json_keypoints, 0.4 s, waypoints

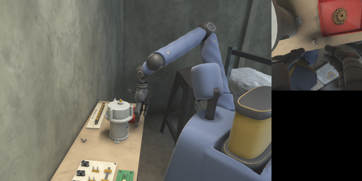R 467 0 81, 0 -1 -100, 43 -90 1, 58, tips 0 -48 177, 15 33 178, -15 32 178. Base. Camera -309 811 695, 66 -65 -38, -69 -72 4
{"arm": {"points": [466.1, 0.8, 201.3, 449.9, 35.2, 81.0, 483.5, -35.5, 81.7], "thumb": [0.0, -48.0, 177.1], "index": [15.2, 33.3, 178.4], "middle": [-15.2, 32.2, 178.3]}, "base": [0.0, 0.0, 0.000]}

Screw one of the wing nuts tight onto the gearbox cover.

{"arm": {"points": [465.5, -0.1, 178.0, 455.2, 22.9, 57.8, 477.4, -24.1, 58.1], "thumb": [0.0, -27.3, 177.1], "index": [15.2, 25.8, 178.4], "middle": [-15.2, 25.8, 178.2]}}
